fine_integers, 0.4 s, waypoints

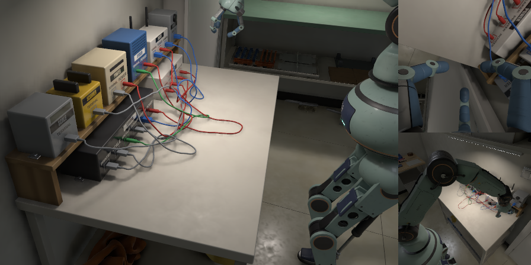R 561 -225 181, 33 0 -94, 94 0 33, 58, tips 0 -37 139, 32 19 139, -32 18 139. Base. Camera 332 1087 565, 18 -82 -54, -97 -24 4
56091,-22533,18094,20396,20361,3439,5808,0,-3711,13924,3204,1859,13874,-3212,1829,13904,0,0,0

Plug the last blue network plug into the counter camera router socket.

46978,-22579,19879,20471,20430,3372,5861,0,-3732,13914,3224,1879,13877,-3239,1850,13913,10,-2,1
